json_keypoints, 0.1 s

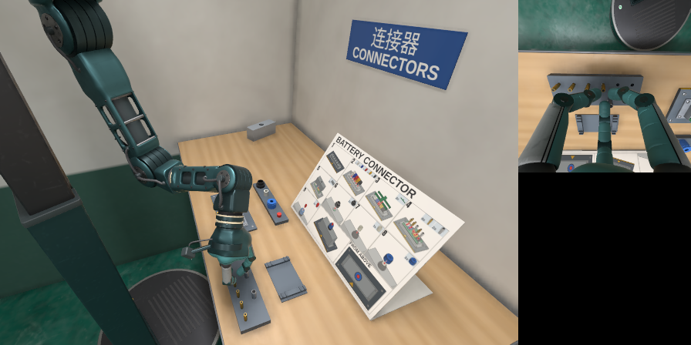R 134 -401 867, 1 1 -100, 80 61 1, 13, tips 0 -15 153, 13 7 152, -13 7 153. Base. Camera -83 -735 1432, 56 60 -56, 72 -69 -2
{"arm": {"points": [133.5, -402.7, 987.3, 121.3, -411.4, 867.1, 147.5, -391.4, 867.5], "thumb": [0.0, -14.8, 152.7], "index": [12.9, 7.4, 152.2], "middle": [-12.6, 7.3, 152.5]}, "base": [0.0, 0.0, 0.000]}

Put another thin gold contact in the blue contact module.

{"arm": {"points": [132.8, -404.3, 984.2, 119.9, -414.1, 864.2, 146.4, -394.3, 864.3], "index": [12.8, 7.8, 152.2], "middle": [-12.6, 7.7, 152.5]}, "base": [-0.1, 0.0, 0.000]}
